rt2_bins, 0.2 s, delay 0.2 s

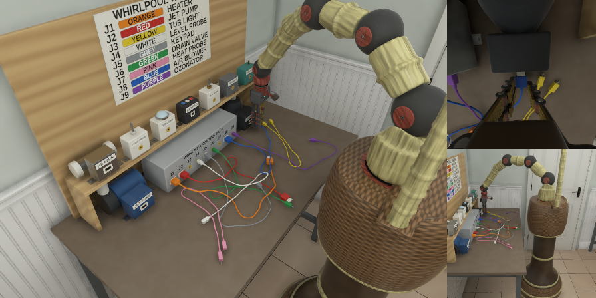R 665 -283 889, 0 0 -100, 1 -100 0, 26. Base. Camera -1 813 1777, 48 -60 -64, -78 -62 -1

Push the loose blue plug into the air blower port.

0 131 127 128 128 128 128 255 128 128 128
